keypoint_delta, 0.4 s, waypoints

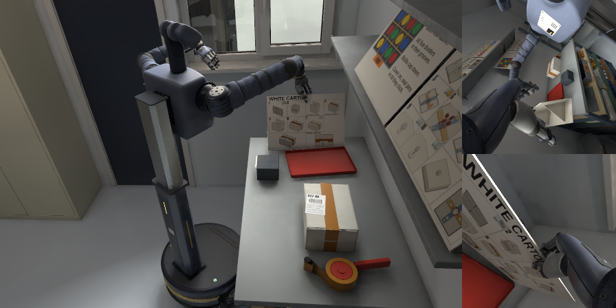R 345 847 1685, 38 81 -45, -1 49 87, 0, tips 17 42 124, 22 53 125, 8 53 125, -12 52 121, -27 51 109. L -158 702 1882, 52 83 -22, -21 37 90, 96, tips 15 12 123, 22 -105 124, 4 -106 125, -12 -107 122, -28 -103 103. Base. Camera 1095, -4 57 82, 100 8 0

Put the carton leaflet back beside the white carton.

R499443500500500500500500500t504542472i497477488m497486493r501496499l500498499 L499500500502498496500501504t500500500i500500500r500500500l500498499 B500500500
